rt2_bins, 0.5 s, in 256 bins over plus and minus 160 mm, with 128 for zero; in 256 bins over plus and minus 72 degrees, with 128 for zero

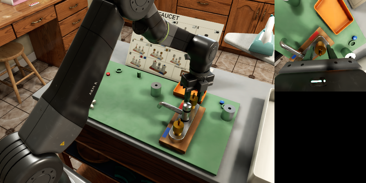R 628 -178 93, 0 0 -100, 82 -58 0, 44. Base. Camera -39 -360 715, 63 41 -66, 55 -84 0

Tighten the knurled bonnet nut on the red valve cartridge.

0 128 128 129 128 128 233 153 128 128 128
